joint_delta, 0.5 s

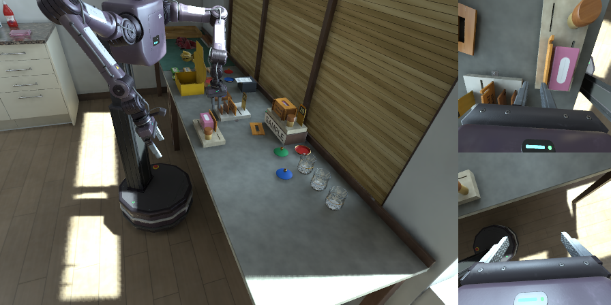R joints 13 122 -67 125 -10 4 -94, 300 -458 1004, 34 11 -93, 31 -95 0, 110. L joints 88 22 -118 100 -62 -8 -73, 417 73 931, 2 0 -100, -86 -50 -2, 24. Torso joints 870. Base. Camera 723 -1300 1691, -12 78 -61, 98 20 6

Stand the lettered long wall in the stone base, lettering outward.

R500499499498501501499500 L537651460485528542335500 B500500500
